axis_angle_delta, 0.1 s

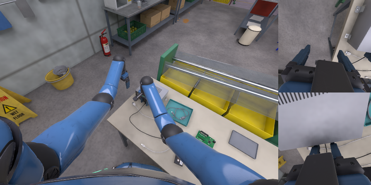R 572 31 859, 0 0 -100, -52 -85 -1, 37. L 691 218 905, 0 0 -100, -51 -86 0, 94. Base. Camera 104 10 1606, 59 8 -80, 14 -99 0

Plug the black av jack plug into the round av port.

right position: -1.4 0.8 2.6; rotation: -0.77 0.62 -0.13 0.2
left position: 0.0 0.0 0.0
base: 0.0 0.0 0.0
